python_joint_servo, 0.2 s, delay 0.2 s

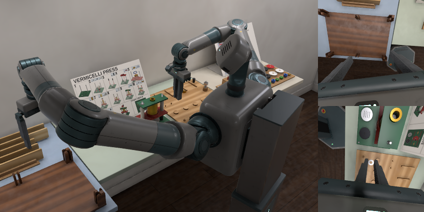R joints 113 51 -111 127 -80 79 -5, 479 -244 158, 0 0 -100, 98 -22 0, 20. L joints -16 123 21 97 122 -88 17, 501 520 341, 0 0 -100, 0 -100 0, 128. Torso joints 677. Base. Camera -373 969 1080, 52 -65 -56, -77 -64 3
right.servo_j([1.968, 0.884, -1.935, 2.214, -1.400, 1.385, -0.082])
right.gripper.move(0.020)
left.servo_j([-0.279, 2.151, 0.358, 1.696, 2.124, -1.528, 0.300])
left.gripper.move(0.128)
torso.move(0.677)
base.move(0.000, 0.000, 0.000)

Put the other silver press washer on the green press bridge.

right.servo_j([1.997, 0.718, -1.856, 2.029, -1.285, 1.437, -0.105])
right.gripper.move(0.014)
